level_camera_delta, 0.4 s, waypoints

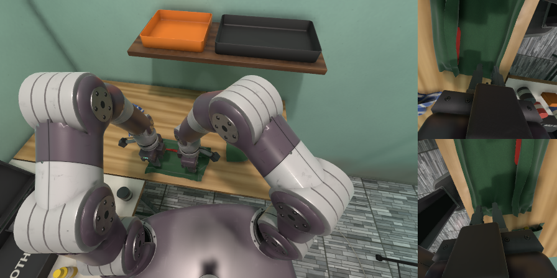R -61 651 310, 0 100 0, 17 0 98, 23. L -203 650 335, 0 100 0, -16 0 -99, 23. Base. Head -6 56. Camera 1460, 0 83 56, 100 0 0

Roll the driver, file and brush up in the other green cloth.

R496498478500500501500 L497498475499500500500 B500500500 E501500
